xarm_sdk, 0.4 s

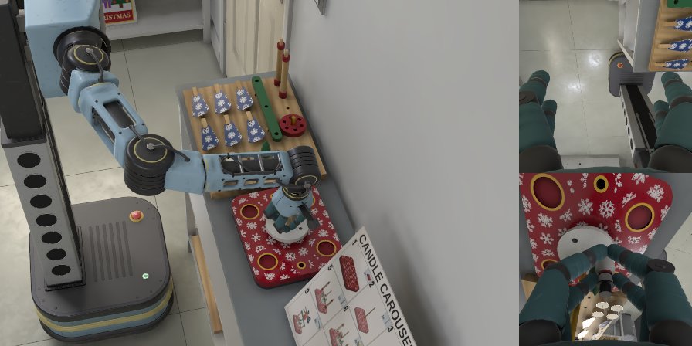R 460 -484 129, -4 16 -99, -95 -31 -1, 0, tips 19 -5 131, 19 9 131, -19 15 131, -19 -15 131. L 402 254 320, 0 0 -100, 0 -100 0, 112, tips 19 66 131, 19 -66 131, -19 -66 131, -19 66 131. Base. Camera 125 -1450 1475, 17 63 -76, 97 -22 4
right.set_servo_cartesian([459.8, -484.0, 129.5, -179.6, 9.3, -71.6])
right.set_gripper_position(0)
right.move_thumb(18.6, -4.5, 130.6)
right.move_index(18.6, 8.6, 130.6)
right.move_middle(-18.6, 14.9, 131.1)
right.move_ring(-18.6, -15.4, 130.9)
left.set_servo_cartesian([402.1, 253.6, 319.8, -179.9, 0.1, 0.1])
left.set_gripper_position(850)
left.move_thumb(18.6, 66.1, 131.0)
left.move_index(18.6, -66.1, 131.0)
left.move_middle(-18.6, -66.1, 131.0)
left.move_ring(-18.6, 66.1, 131.0)
base.move(0.0, 0.0, 0.0)

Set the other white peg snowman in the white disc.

right.set_servo_cartesian([460.5, -480.4, 123.7, -179.9, 8.7, -71.6])
right.move_thumb(18.6, -2.2, 129.0)
right.move_index(18.6, 5.4, 129.4)
right.move_middle(-18.6, 10.8, 129.9)
right.move_ring(-18.6, -11.4, 129.7)
left.set_servo_cartesian([402.2, 253.7, 319.8, -180.0, 0.0, 0.1])
base.move(-0.1, 0.0, 0.0)
